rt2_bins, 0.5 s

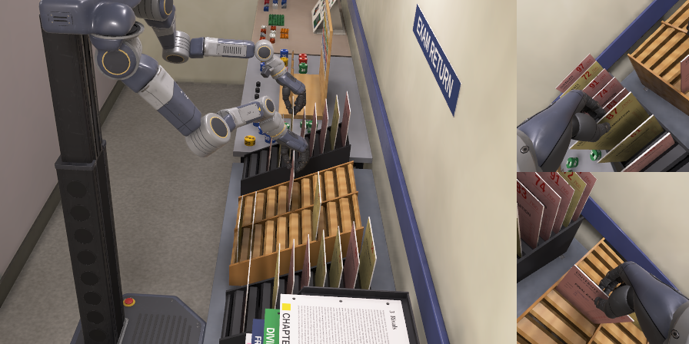R 529 97 971, 0 -1 -100, 99 17 -1, 8, tips 15 36 124, 21 60 125, 4 57 124, -12 54 122, -27 55 109. L 524 389 1020, 0 0 -100, -99 16 0, 0, tips 15 -41 124, 20 -55 125, 4 -54 125, -13 -51 122, -28 -52 110. Base. Camera 471 -1627 2014, -3 85 -53, 100 5 3

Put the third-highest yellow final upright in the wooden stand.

0 132 118 179 128 128 128 220 128 127 128 128 128 128 128 129 128 128 131 128 128 132 128 133 117 199 128 128 124 255 128 128 128 128 128 128 128 128 128 128 128 128 128 128 128 128 128 128
